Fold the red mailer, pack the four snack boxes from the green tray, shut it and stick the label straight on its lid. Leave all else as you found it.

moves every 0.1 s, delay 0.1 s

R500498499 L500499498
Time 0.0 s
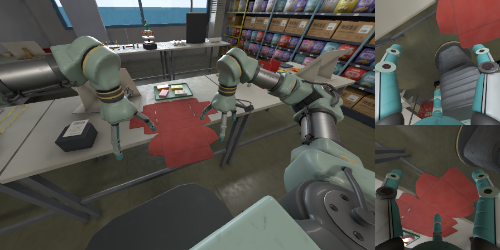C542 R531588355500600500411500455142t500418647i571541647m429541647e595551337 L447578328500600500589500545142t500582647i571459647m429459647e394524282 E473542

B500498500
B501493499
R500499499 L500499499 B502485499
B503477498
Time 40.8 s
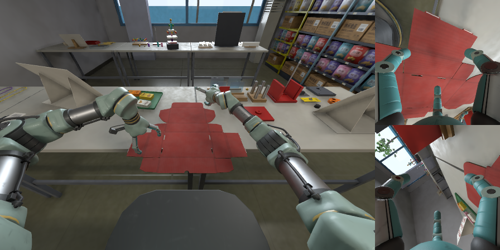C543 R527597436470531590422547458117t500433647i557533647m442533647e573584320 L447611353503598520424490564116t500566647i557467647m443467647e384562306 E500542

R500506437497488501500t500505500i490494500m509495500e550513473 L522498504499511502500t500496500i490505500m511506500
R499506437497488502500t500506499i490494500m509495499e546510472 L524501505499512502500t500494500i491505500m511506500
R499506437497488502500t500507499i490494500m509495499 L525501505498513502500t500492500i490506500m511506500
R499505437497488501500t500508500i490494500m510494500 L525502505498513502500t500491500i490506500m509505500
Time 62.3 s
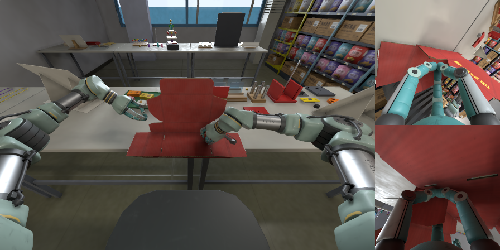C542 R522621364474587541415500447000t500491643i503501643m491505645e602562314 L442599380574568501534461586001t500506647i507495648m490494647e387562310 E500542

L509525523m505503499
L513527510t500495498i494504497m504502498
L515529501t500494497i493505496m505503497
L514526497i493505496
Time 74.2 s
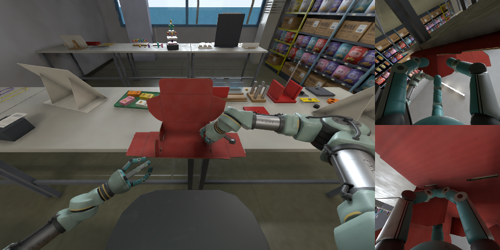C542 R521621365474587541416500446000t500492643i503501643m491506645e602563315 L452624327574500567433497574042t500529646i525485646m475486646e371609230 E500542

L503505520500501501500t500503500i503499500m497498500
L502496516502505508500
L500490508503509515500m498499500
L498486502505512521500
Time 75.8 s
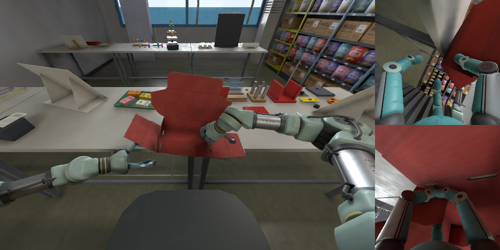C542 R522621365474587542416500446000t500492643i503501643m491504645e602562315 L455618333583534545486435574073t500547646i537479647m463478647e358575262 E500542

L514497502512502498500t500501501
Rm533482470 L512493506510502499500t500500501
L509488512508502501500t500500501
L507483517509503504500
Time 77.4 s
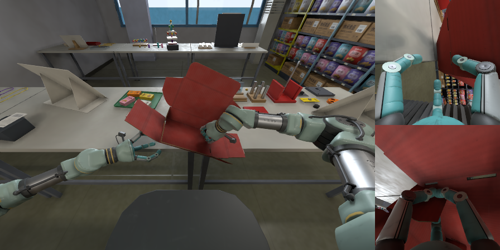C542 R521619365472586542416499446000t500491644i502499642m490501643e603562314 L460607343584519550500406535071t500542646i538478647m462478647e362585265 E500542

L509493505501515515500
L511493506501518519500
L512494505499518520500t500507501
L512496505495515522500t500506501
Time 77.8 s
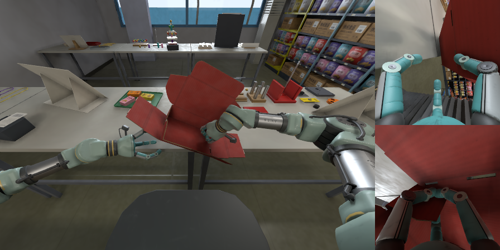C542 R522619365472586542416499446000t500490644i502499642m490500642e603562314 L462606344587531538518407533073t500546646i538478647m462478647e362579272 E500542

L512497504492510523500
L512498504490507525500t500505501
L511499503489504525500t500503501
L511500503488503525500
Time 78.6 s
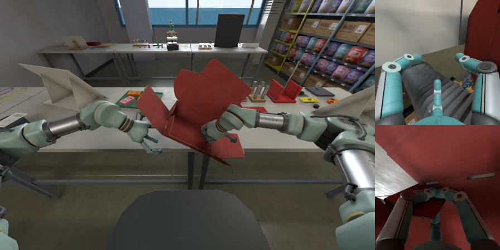C542 R522618365472586542416499446000t500490644i501498641m489499642e603562314 L467607346561578510567441545074t500547647i538478647m462478647e374563299 E500542

Rm534488474 L511503501492501527500t500499500
L511502500496501528500
L510504499499501528500
L510507499500501529500t500500499
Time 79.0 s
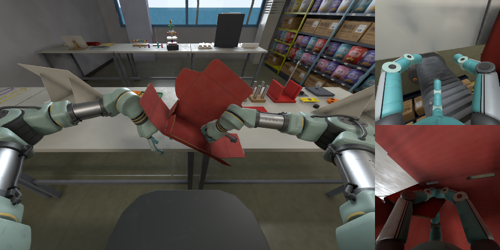C542 R522618365472586542416499446000t500490644i501499641m489499642e603562314 L468610346535594500581470550072t500545647i538478647m462478647e387553312 E500542

L508510499500501525500t500498499i499501500m501501500
L506513498500501519500t500494499i494504499m506504499
L504516497499501513500t500491499i489506498m511506498
L502513496499501509500t500496500i496502500m504502500
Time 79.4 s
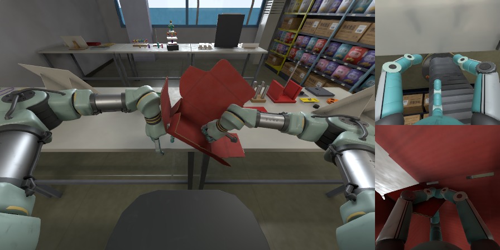C542 R522618365472586542416499446000t500490644i501498641m489498642e603562314 L469613346508600501586493550068t500542646i536479646m464479646e400546320 E500542

L502515494t500496501i498501501m502501501
L504514495t500498500i498501500m502501500
L504512495t500499500i499501500m501501500
L504510495t500495500i496502500m504502500
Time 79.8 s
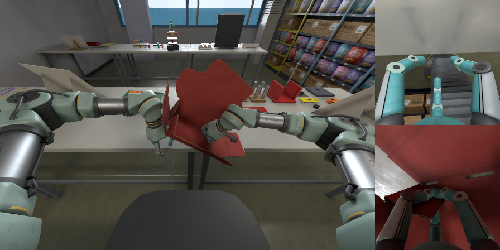C542 R523618365472586542416499446000t500490644i501498641m489498642e604562315 L468616345506600501587494550055t500536646i530483646m469482646e400547320 E500542

L504509495
L504508495
L504508495t500490500i492505500m509505500
L504507494t500498499i497502499m503502499
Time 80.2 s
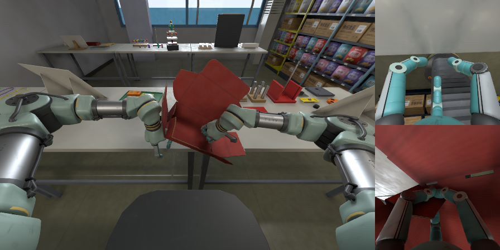C542 R522619365472587542416499446000t500490644i501498641m489498642e603562315 L467618344506600502587494550047t500531646i527484646m473484646e399548319 E500542

L503506494t500499500i499501500m501501500
L503505495t500496500i497502500m503502500
Rm534488473 L502504495t500497501i497501501m503502501
L502504495t500496500i497502500
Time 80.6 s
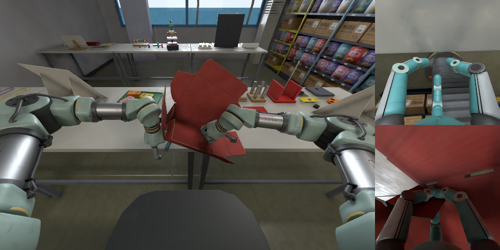C542 R522619365472587542416499445000t500490644i502498641m489499642e603562314 L466620342505600501587495550037t500526646i523487646m477487646e398549319 E500542

L503504495t500498499i497501499m503501499
Lt500493498i492505497m508505497
Lt500499500i499501500m502501500
L505501498t500496499i496503498m505503498
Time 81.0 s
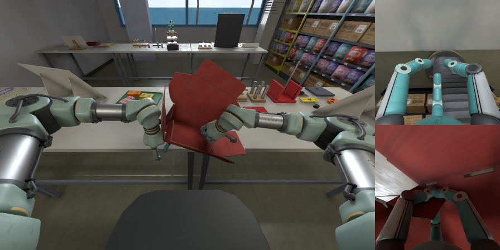C542 R522619365472587542416499445000t500490644i502498641m489499642e603562314 L465621341504600500587496550026t500521646i518489645m482489645e398549318 E500542

Lt500502502i503498502m497498502
Lt500502501
L504500498t500497501i499500502m501501502
L502500498t500495500i497502500m504502500
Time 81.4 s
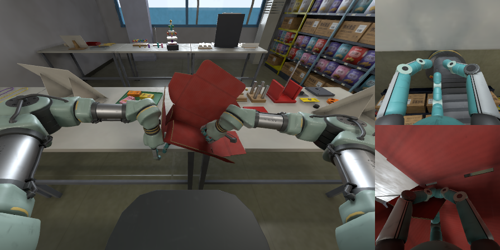C542 R522619365472587542416499445000t500490644i502498641m489499642e603562314 L465621341503600501587497550026t500521647i518489646m482489647e398549318 E500542

L500500499t500495500i496503500m505503500
L498500499t500495500i496503500m505503500
L498499499t500495500i496502500m505503500
L498498499t500495500i495502500m505503500
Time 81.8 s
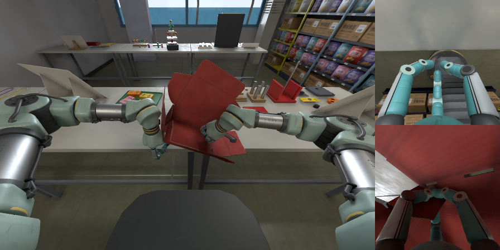C542 R521619365472586542416499445000t500490644i502498641m489499642e602562314 L463621340502600500587498550014t500514647i514492647m487493647e397548318 E500542

L498498499t500495500i495502500m505503500
L499498500500500501500t500495500i495503500m505503500
Lt500495500i495503500m505503500
Lt500495500i495503500
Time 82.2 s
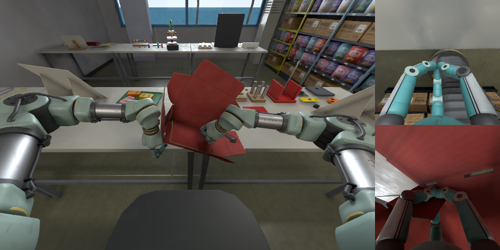C542 R521619365472586542416499445000t500490644i502498641m489499642e602562314 L462621340500600500587500549002t500508647i508495647m493496648e397548318 E500542

Lt500497498i497502498m504503497
Lt500494497i494504496m508505495
Li494504496m508505496
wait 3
R499521498 L497498500e499494499
R499518498 L493498500
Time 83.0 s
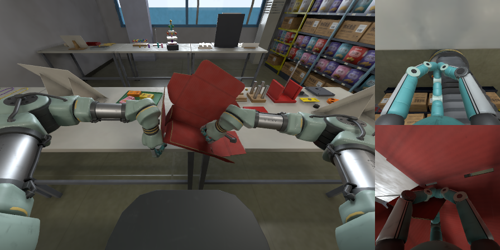C542 R521619365472586542416499445000t500490644i502498641m489499642e602562314 L463621340500600500587500549000t500507647i507496647m494496648e397548318 E500542

R499516498 L491498500i494504497m507504496
R499514498 L490499500
R500513498 L488499500t500495497m506504496
L486499500
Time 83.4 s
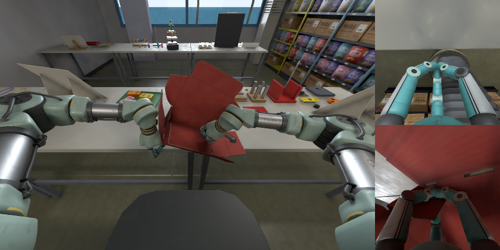C542 R521619364472587541416499445000t500490644i502498641m490500643e602562314 L460621340500600500587500549000t500507647i507496647m494496648e395546316 E500542

L486500500m506503496
L485499499
Ri470485471 L486499499t500496498
L485499499
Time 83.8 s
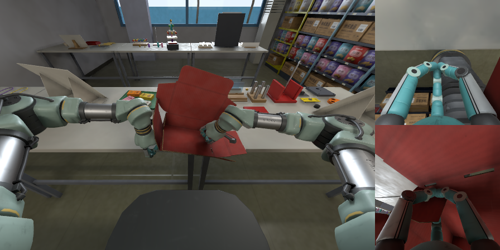C543 R521620364473587541416499445000t500491644i503499642m490502643e602562314 L455621339500600500587500549000t500507647i507496647m494496648e391546313 E500542

Rm533484471 L484499499
L483499499
L481499498
L481499498
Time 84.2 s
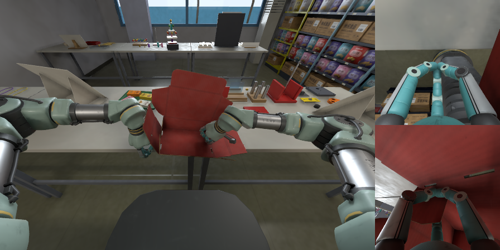C543 R521620364473587541416500445000t500491644i503500643m491503644e602562314 L449621339500600500587500549000t500507647i507496647m494496647e387546310 E500542

L480499498
L481499497
L481499495
Rm533482470 L480499492
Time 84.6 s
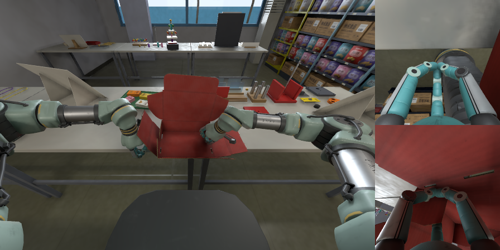C543 R521621364473588540416500445000t500491644i503500643m491504644e602562314 L442621338500600500587500549000t500507647i507496647m494496647e382546305 E500542

L480498485i494503497m506502497
L480497479
L480497475
L480496474t500497498m505502497
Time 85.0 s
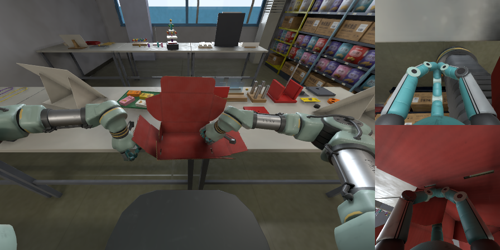C543 R521621364473588540416500445000t500491644i503499643m491504644e602562314 L434620334500600500587500549000t500507647i507496647m494496648e375545299 E500542

L486493472t500501499i498501498m501500498
L493489469t500509499i506497499m493495499
L499486467t500514500i510494500m488492500
L502485468500499499500t500505500i504498500m496497500
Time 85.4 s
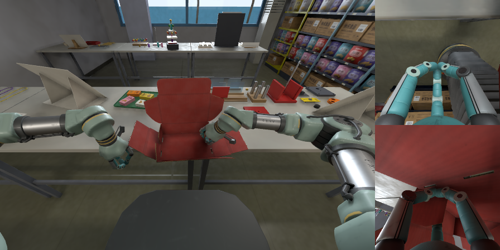C543 R521621364473588540416500445000t500491644i503499643m490504644e602562314 L429619324500600500587500549003t500510646i508495646m492495647e369545290 E500542

L506488476500491491500t500507500i507496500m492496500
L509492486499483482500t500512500i512493500m488494500
L510495493499477476500m489494500
L511496495499476474500
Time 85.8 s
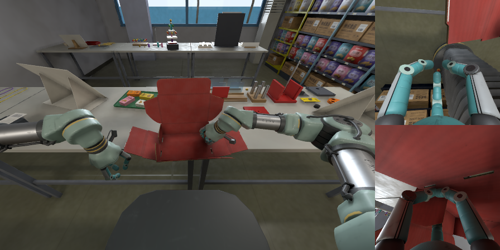C543 R521621364473588540416499445000t500491644i503499643m490504644e602562314 L430614315510600501582491557027t500523646i517490646m482488647e363546282 E500542

L512496495499476473500t500502500m497499500
L512497495500476473500m499501500
L512497495500475473500m500501500
L512497494500475474500t500499500
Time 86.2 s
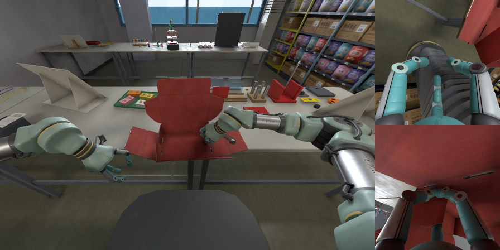C543 R521621364473588540416500446000t500491644i503499643m490504644e602562314 L435613314541591508554469578043t500530646i525485647m475485647e356553266 E500542

L512496494499476474500
L513496494500476474500
L513497494500476473500
L513498495500475473500
